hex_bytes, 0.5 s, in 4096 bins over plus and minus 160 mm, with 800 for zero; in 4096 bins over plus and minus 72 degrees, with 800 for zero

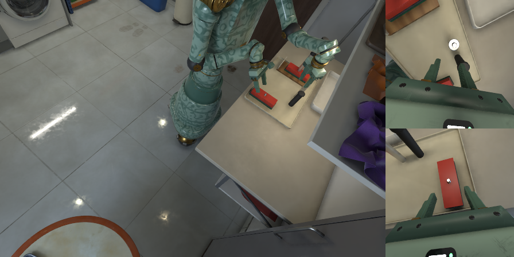R 525 809 763, 49 79 -38, -62 0 -79, 68. L 733 736 767, 12 99 0, 24 -3 -97, 44. Base. Camera 1742, 16 86 49, 98 -18 0

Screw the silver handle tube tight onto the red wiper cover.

8007FC80180080080062BA1C80379A8387636F3989800800800
